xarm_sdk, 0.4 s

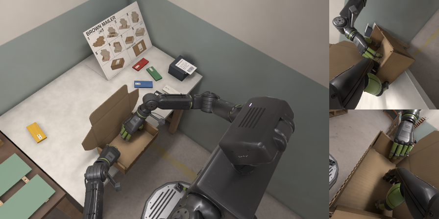R 464 -53 819, 7 -4 -100, 14 99 -3, 66, tips 15 7 124, 21 88 125, 4 88 125, -13 87 122, -27 88 109. L 463 121 833, 40 -5 -92, -2 100 -6, 19, tips 14 -34 122, 21 -68 125, 4 -67 125, -13 -65 122, -27 -65 109. Base. Camera 123 365 1883, 24 -50 -83, -80 -59 13
right.set_servo_cartesian([464.2, -52.6, 819.1, -178.1, 4.2, 171.8])
right.set_gripper_position(586)
right.move_thumb(14.7, 6.6, 124.3)
right.move_index(21.1, 87.8, 125.5)
right.move_middle(4.2, 87.7, 125.2)
right.move_ring(-12.8, 87.5, 121.6)
right.move_little(-27.1, 88.4, 109.4)
left.set_servo_cartesian([462.9, 121.5, 833.4, -176.5, 23.2, -177.7])
left.set_gripper_position(167)
left.move_thumb(14.4, -34.0, 122.2)
left.move_index(20.9, -68.5, 125.2)
left.move_middle(3.6, -67.1, 125.0)
left.move_ring(-12.6, -65.0, 121.7)
left.move_little(-27.1, -65.4, 109.0)
base.move(0.0, 0.0, 0.0)

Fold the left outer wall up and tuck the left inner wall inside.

right.set_servo_cartesian([461.0, -57.3, 808.5, -175.7, 3.9, 172.4])
right.set_gripper_position(454)
right.move_thumb(14.8, 6.4, 124.6)
right.move_index(22.1, 78.6, 125.4)
right.move_middle(4.2, 87.8, 125.2)
right.move_ring(-12.7, 87.2, 121.5)
right.move_little(-27.7, 89.7, 108.8)
left.set_servo_cartesian([462.5, 123.9, 824.4, -180.4, 22.7, -178.6])
left.set_gripper_position(43)
left.move_thumb(17.6, -38.1, 121.3)
left.move_index(20.9, -61.3, 123.6)
left.move_middle(4.3, -59.6, 122.9)
left.move_ring(-11.9, -61.0, 120.7)
left.move_little(-27.2, -65.7, 109.0)
base.move(0.0, 0.1, 0.0)
